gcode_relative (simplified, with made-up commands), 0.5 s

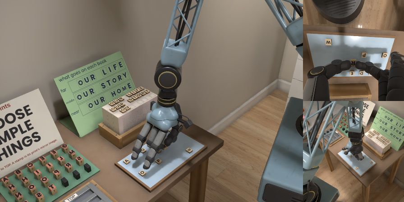R 521 3 831, 2 7 -100, 29 95 7, 10, tips 0 -18 158, 30 111 168, 0 15 160, -30 106 170. Camera 131 787 1608, 40 -73 -56, -88 -47 -2

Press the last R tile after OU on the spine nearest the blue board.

G91 G1 X69.1 Y-27.0 Z77.9 A1.6 B-0.6 C0.1 S0.0
M100 (thumb) 0.0 1.2 0.0
M100 (index) 0.0 -0.5 0.0
M100 (ring) 0.0 -0.9 0.9
